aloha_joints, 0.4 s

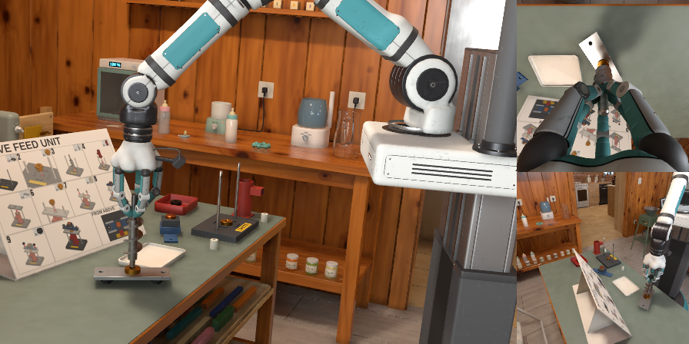R joints -10 47 90 0 43 -11, 642 101 166, 0 0 -100, 94 35 0, 5, tips 0 -9 147, 10 -3 147, 7 10 147, -6 9 147, -9 -2 147. Torso joints 810. Camera 312 1421 565, 6 -97 -22, -99 -7 8
[-0.171, 0.819, 1.577, -0.001, 0.743, -0.186, 0.03, 0.000, -0.009, 0.147, 0.010, -0.003, 0.147, 0.007, 0.010, 0.147, -0.006, 0.009, 0.147, -0.009, -0.002, 0.147, 0.810]

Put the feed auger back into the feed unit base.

[-0.083, 0.799, 1.541, -0.002, 0.800, -0.273, 0.29, 0.000, 0.026, 0.116, -0.033, 0.012, 0.099, -0.020, -0.028, 0.100, 0.021, -0.027, 0.100, 0.034, 0.010, 0.097, 0.810]
